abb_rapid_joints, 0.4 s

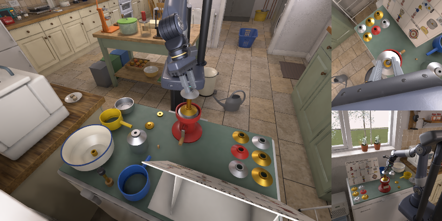R joints 0 16 97 25 55 112, 483 76 284, 25 35 -90, 82 -57 0, 29. Torso joints 580. Base. Camera 991 58 645, -71 -12 -69, -12 99 -5
MoveAbsJ [0.3,15.6,97.1,25.4,54.7,112.1], vmax, fine, tool0;
g_MoveTo 29.1;
Set_torso [580.0];
Set_base [0.0,0.0,0.0];

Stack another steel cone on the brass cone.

MoveAbsJ [0.3,18.1,100.0,27.2,49.9,109.1], vmax, fine, tool0;
g_MoveTo 0.0;
